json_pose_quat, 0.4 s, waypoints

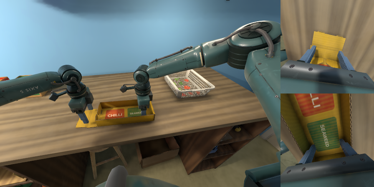R 473 -88 15, 0 1 -100, 100 -5 0, 79. L 486 173 30, 1 0 -100, 100 -6 1, 73. Base. Head -10 38. Camera 112 -15 414, 78 -14 -61, -18 -98 0
{"right": {"position": [0.473, -0.088, 0.015], "rotation": [0.002, -0.723, -0.691, -0.002], "gripper": 0.079}, "left": {"position": [0.486, 0.173, 0.030], "rotation": [0.004, 0.727, 0.686, 0.001], "gripper": 0.073}, "base": [0.000, 0.000, 0.000], "head": [-0.176, 0.662]}

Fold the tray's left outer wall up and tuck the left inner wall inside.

{"right": {"position": [0.473, -0.089, 0.000], "rotation": [0.007, -0.722, -0.692, 0.002]}, "left": {"position": [0.488, 0.197, 0.025], "rotation": [0.006, 0.728, 0.686, 0.001], "gripper": 0.110}, "base": [0.000, -0.001, -0.001]}
